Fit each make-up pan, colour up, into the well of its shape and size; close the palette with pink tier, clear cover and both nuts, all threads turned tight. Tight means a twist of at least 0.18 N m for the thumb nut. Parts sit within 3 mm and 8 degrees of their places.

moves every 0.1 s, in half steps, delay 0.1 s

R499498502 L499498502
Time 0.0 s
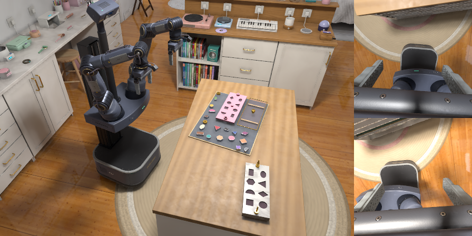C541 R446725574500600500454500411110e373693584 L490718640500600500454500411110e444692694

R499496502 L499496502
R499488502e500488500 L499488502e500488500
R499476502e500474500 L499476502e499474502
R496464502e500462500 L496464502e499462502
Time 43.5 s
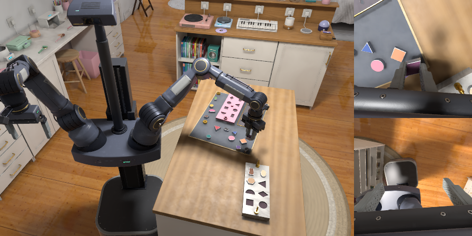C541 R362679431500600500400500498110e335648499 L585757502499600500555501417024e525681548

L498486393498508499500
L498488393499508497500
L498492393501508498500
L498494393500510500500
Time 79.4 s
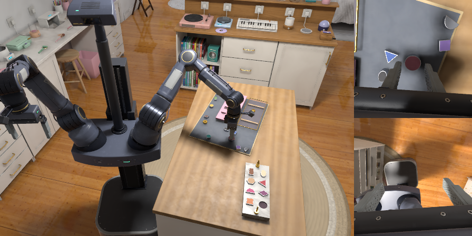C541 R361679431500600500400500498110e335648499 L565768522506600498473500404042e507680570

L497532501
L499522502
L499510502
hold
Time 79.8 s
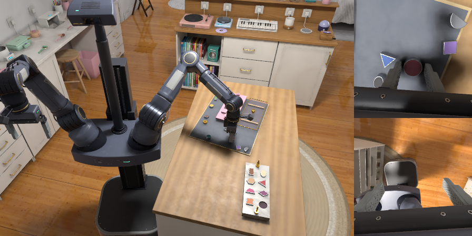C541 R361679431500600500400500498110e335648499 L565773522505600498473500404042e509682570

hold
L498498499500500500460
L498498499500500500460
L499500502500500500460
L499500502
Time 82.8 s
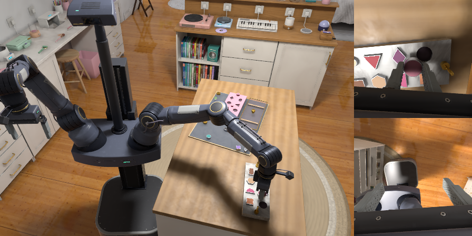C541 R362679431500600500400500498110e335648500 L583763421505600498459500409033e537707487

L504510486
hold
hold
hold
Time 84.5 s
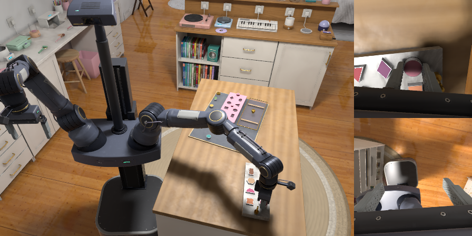C541 R362679431500600500400500498110e335648500 L584769418506600498459500409033e537710485

L496504502
hold
hold
L499498502500500500510
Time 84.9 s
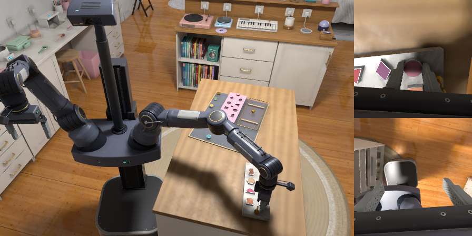C541 R361679431500600500400500498110e335648500 L583770418506600498459500409033e537710486

L499498502500500500506
hold
hold
hold
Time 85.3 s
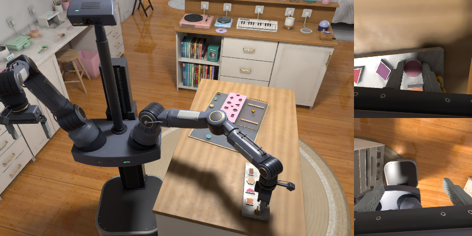C541 R362679431500600500400500498110e335648500 L584770418506600498459500409043e537710485

hold
L496494502
L496478502
L497462508
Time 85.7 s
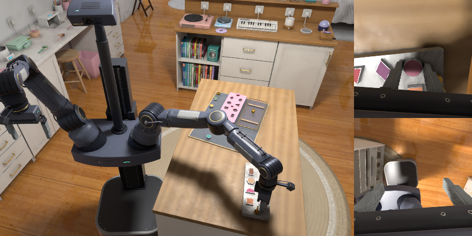C541 R362679431500600500400500498110e335648500 L583769418506600498459500409039e537710485

L496460537499496502500
L490470574501492503493
L489478597501490503500
L486484602501488503500
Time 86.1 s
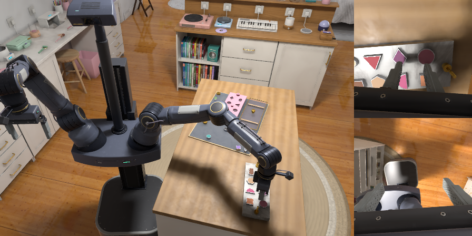C541 R362679431500600500400500498110e335648500 L582762433505600498464500407039e540702500

L485490604501488503500
L486492606501488503500
L486496606501490503500
L484496605501488503500
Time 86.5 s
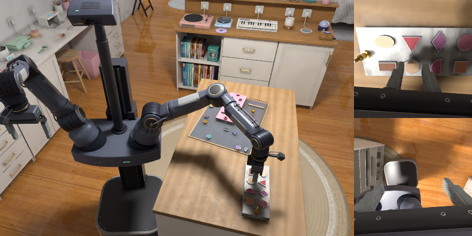C541 R361679431500600500400500498110e335648499 L579761453504600499471500404032e538693521

L486496606501488503500
L485498604501488503500
L485500604501490503500
L487502605501490503500
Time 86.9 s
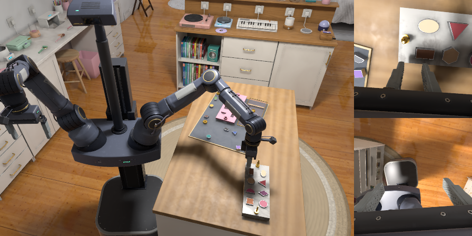C541 R362679431500600500400500498110e335648499 L576761474502600499479500402032e531686538

L487504605501488503500
L486506602501488503500
L488508596501490503500
L487512586501492503500
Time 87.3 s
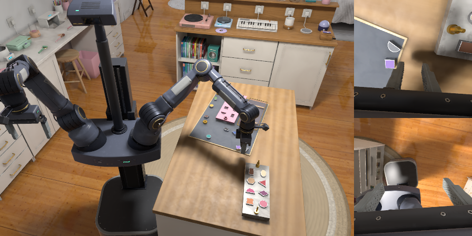C541 R361679431500600500400500498110e335648499 L573763496501600499487500401032e522681552

L491516560502494501500
L493518534502496501500
L498512515
hold
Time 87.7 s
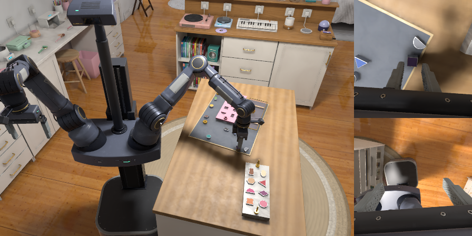C541 R361679431500600500400500498110e335648499 L571767505500600500490500400032e519680556

hold
L497498501
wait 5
L497516501
L496532500
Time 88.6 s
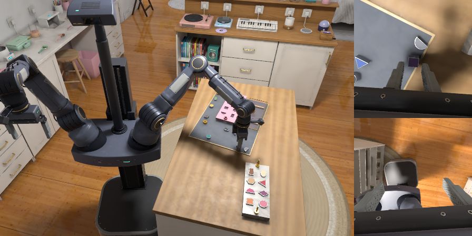C541 R361679431500600500400500498110e335648499 L571768505500600500490500400032e520681556

L497532501e512522507
L499522502
L497510501
L497502501
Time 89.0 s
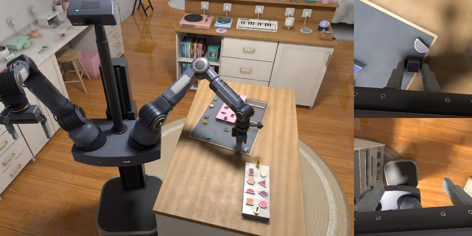C541 R362679431500600500400500498110e335648499 L571773505499600500490500400032e522684557

hold
L499498502498500499468
hold
hold
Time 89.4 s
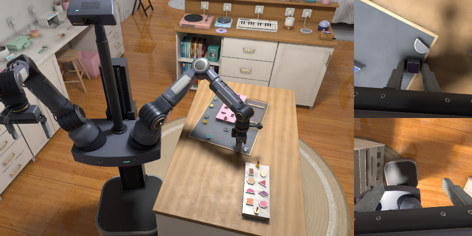C541 R361679431500600500400500498110e335648499 L571773505500600500490500400032e522684558

hold
hold
hold
L500494500
L500476500
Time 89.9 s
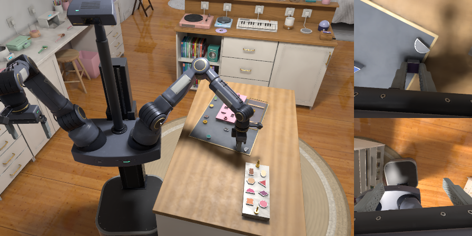C541 R361679431500600500400500498110e335648499 L571773505500600500490500400021e522684558

L499456506
L495450539500504500500
L493456576500510500500
L493466599500514500500
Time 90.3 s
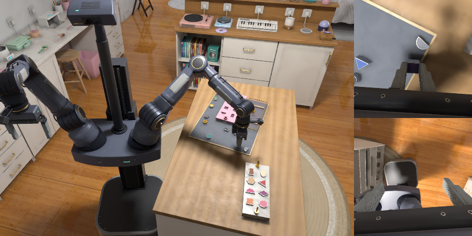C541 R362679431500600500400500498110e335648499 L571765510500600500488500401021e515679561

L493478606500514500500
L494484609502512501500e451504552
L494488612502512501500
L494492609500512500500
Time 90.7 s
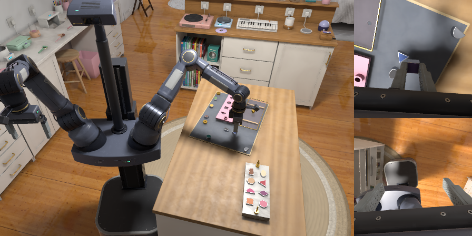C541 R361679431500600500400500498110e335648499 L569760532500600500479500402021e504679572

L494496609500514500500
L494496612501514498500
L495498610501512498500
L494500609502512501500e469524535
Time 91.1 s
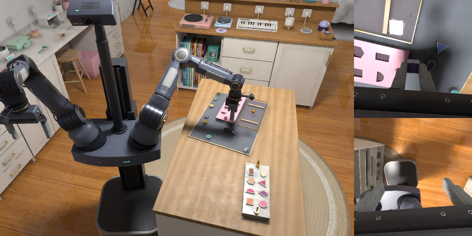C541 R361679431500600500400500498110e335648499 L568759556501600499469500405021e495682580

L494504609502512501500e474530534
L494508605500512500500
L494512593501512498500
L497516566503508499500
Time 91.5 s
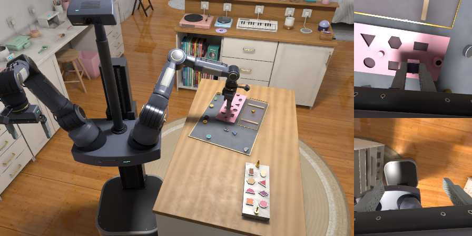C541 R361679431500600500400500498110e335648499 L566761578500600499460499408021e489688587

L497518538502504501500
L499512516500502500500
hold
L498498499
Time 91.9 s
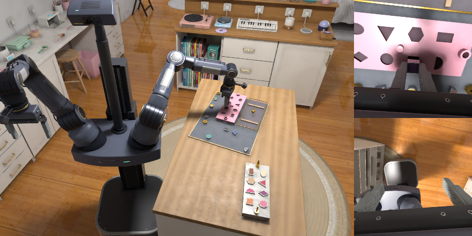C541 R361679431500600500400500498110e335648499 L566764586500600500457500410021e489691588

hold
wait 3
L499498497
hold
hold
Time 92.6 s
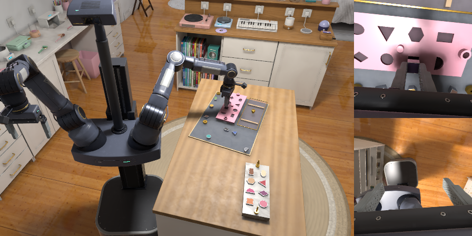C541 R361679431500600500400500498110e335648499 L566764586500600500458500409021e489690588

hold
L497510501
L497522501
L498522499
L498512499
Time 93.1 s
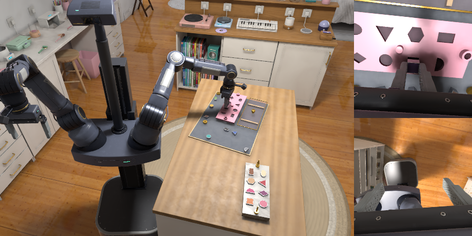C541 R361679431500600500400500498110e335648499 L566767586500600500458500409021e489692589

L497510501
L497510501
hold
hold
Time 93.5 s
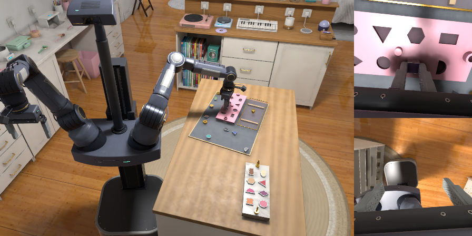C541 R361679431500600500400500498110e335648499 L566769586500600500458500409021e489693589

L500500500500500500510
L500500500500500500506
hold
hold
hold
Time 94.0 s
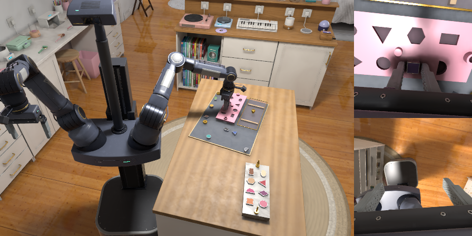C541 R361679431500600500400500498110e335648499 L566769586500600500458500409031e490693589

hold
L498496499
L498480499
L495464497
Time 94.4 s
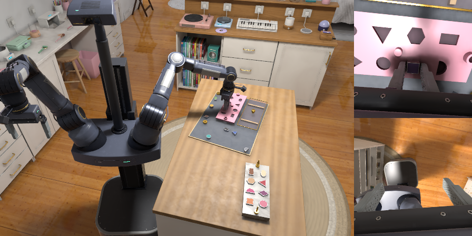C541 R361679431500600500400500498110e335648499 L566768586500600500458500409027e489692589

L471460487500502500500
L447466472500506500500
L431476464500506500500e439466500
L422488459500506500500e433470501
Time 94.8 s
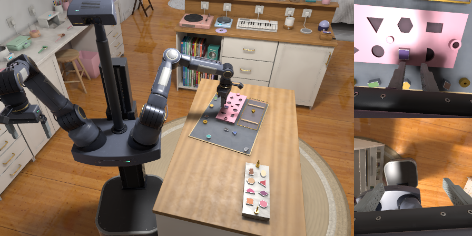C541 R361679431500600500400500498110e335648499 L556761580500600500455500411027e480685588

L419500459500506500500e434474499
L420506458499506502500e440478498
L427514462499506502500e447486498
L440520468499506502500e458492500
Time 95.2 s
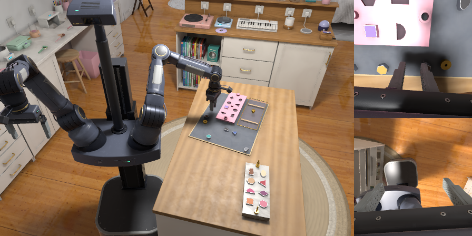C541 R361679431500600500400500498110e335648499 L540762572500600500451500413027e467680587

L461522480e475500503
L480520490
L493514496
L499504497500502500500
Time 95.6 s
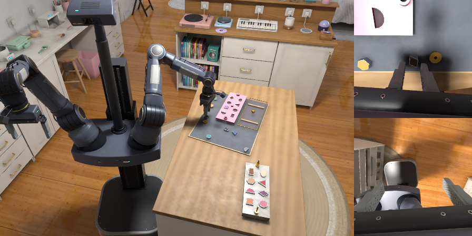C541 R361679431500600500400500498110e335648499 L535766569500600500449500414027e464680587

L500500500
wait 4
L500500500
hold
hold
L499516502500498500500
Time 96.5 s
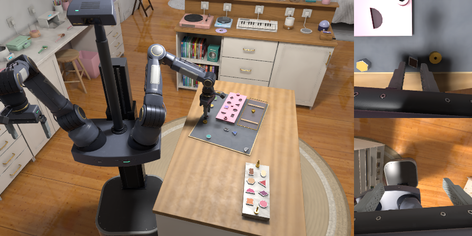C541 R361679431500600500400500498110e335648499 L535767569500600500449500414027e464680587

L499532502500496500500
L498532499
L498522499500498500500
hold
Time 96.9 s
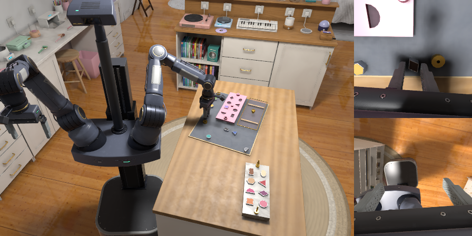C541 R361679431500600500400500498110e335648499 L535772569500600500450500413027e466682589

L500502500
L500500500
L500500500500500500473
hold
hold
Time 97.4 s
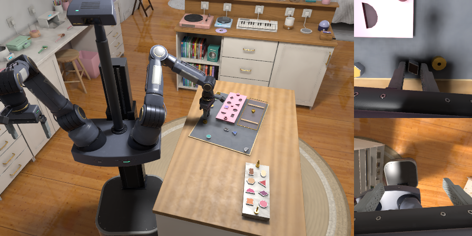C541 R361679431500600500400500498110e335648499 L535773569500600500451500413027e466683589

hold
hold
hold
L500486500
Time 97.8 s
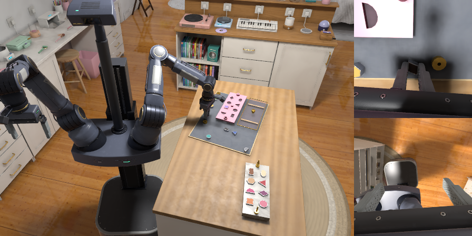C541 R361679431500600500400500498110e335648499 L535773569500600500451500413018e466683589

L500466500
L510454511500492500500
L530454528500478500500
L546462543500466500500e522496495
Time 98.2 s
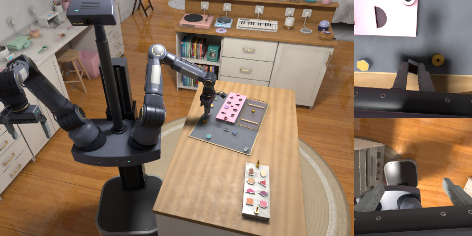C541 R361679431500600500400500498110e335648499 L537765571500600500457500410018e466679587

L554472550500462500500e533504499
L556482554500462500500
L557488552501462498500
L556492554501462498500
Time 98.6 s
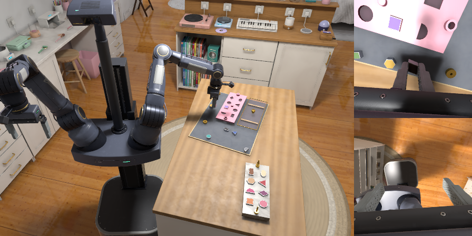C541 R361679431500600500400500498110e335648499 L549761583500600499484499401018e474681587

L558492555501462498500
L558494555500462500500
L556496554502462501500
L556500554503462499500
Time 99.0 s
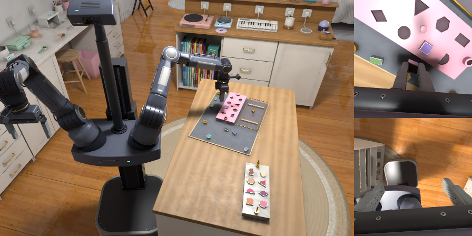C541 R361679431500600500400500498110e335648499 L561760595500600499512499401018e485685586

L558502555501462498500
L556506554501464498500
L556510554501464498500
L548514544503468499500
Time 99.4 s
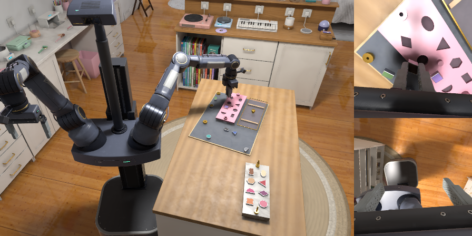C541 R361679431500600500400500498110e335648499 L573761606500600499539499408018e499694585

L533518530502476501500
L517516515502488501500
L503508507501496498500
hold
